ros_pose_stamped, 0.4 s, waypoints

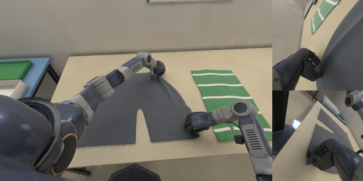R 427 -138 816, 0 1 -100, -29 96 1, 22, tips 15 27 125, 21 63 126, 4 64 126, -12 61 122, -28 69 110. L 729 149 817, 26 16 -95, -63 78 -4, 26, tips 15 -22 125, 21 -64 126, 4 -61 125, -12 -61 122, -28 -70 110. Base. Head 24 52. Camera 101 30 1437, 56 25 -79, 41 -91 0
right_pose: {position: {x: 0.4270, y: -0.1378, z: 0.8164}, orientation: {x: -0.149, y: 0.989, z: 0.007, w: 0.001}}
right_gripper: {position: 0.0221}
right_thumb: {thumb_x: 0.0148, thumb_y: 0.0265, thumb_z: 0.1247}
right_index: {index_x: 0.0212, index_y: 0.0628, index_z: 0.1257}
right_middle: {middle_x: 0.0036, middle_y: 0.0644, middle_z: 0.1258}
right_ring: {ring_x: -0.0124, ring_y: 0.0609, ring_z: 0.1218}
right_little: {little_x: -0.0278, little_y: 0.0694, little_z: 0.1096}
left_pose: {position: {x: 0.7288, y: 0.1488, z: 0.8170}, orientation: {x: -0.331, y: 0.931, z: 0.031, w: 0.149}}
left_gripper: {position: 0.0258}
left_thumb: {thumb_x: 0.0148, thumb_y: -0.0216, thumb_z: 0.1246}
left_index: {index_x: 0.0205, index_y: -0.0641, index_z: 0.1259}
left_middle: {middle_x: 0.0042, middle_y: -0.0609, middle_z: 0.1254}
left_ring: {ring_x: -0.0124, ring_y: -0.0611, ring_z: 0.1217}
left_little: {little_x: -0.0278, little_y: -0.0695, little_z: 0.1096}
base: {forward: 0.0000, left: 0.0000, turn_left: 0.000}
head: {pan: 0.417, tilt: 0.907}

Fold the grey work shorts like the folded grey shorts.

right_pose: {position: {x: 0.4273, y: -0.1389, z: 0.8142}, orientation: {x: -0.149, y: 0.989, z: 0.005, w: 0.000}}
right_gripper: {position: 0.0043}
right_thumb: {thumb_x: 0.0147, thumb_y: 0.0355, thumb_z: 0.1238}
right_index: {index_x: 0.0210, index_y: 0.0523, index_z: 0.1252}
right_middle: {middle_x: 0.0035, middle_y: 0.0547, middle_z: 0.1251}
right_ring: {ring_x: -0.0124, ring_y: 0.0517, ring_z: 0.1219}
right_little: {little_x: -0.0279, little_y: 0.0599, little_z: 0.1096}
left_pose: {position: {x: 0.7286, y: 0.1496, z: 0.8135}, orientation: {x: -0.331, y: 0.931, z: 0.031, w: 0.148}}
left_gripper: {position: 0.0079}
left_thumb: {thumb_x: 0.0150, thumb_y: -0.0318, thumb_z: 0.1248}
left_index: {index_x: 0.0210, index_y: -0.0531, index_z: 0.1257}
left_middle: {middle_x: 0.0043, middle_y: -0.0528, middle_z: 0.1254}
left_ring: {ring_x: -0.0124, ring_y: -0.0530, ring_z: 0.1218}
left_little: {little_x: -0.0279, little_y: -0.0600, little_z: 0.1096}
base: {forward: -0.0001, left: -0.0001, turn_left: 0.000}
